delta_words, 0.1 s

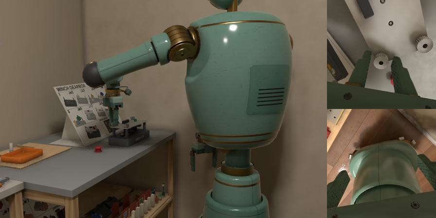R 190 519 1569, 0 100 0, 88 0 47, 110. L -225 298 1529, 0 100 0, 51 0 -86, 34. Base. Camera 1202, 0 15 99, 100 0 0

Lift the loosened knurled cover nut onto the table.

R right 0 L up 1 cw 13 B500500500
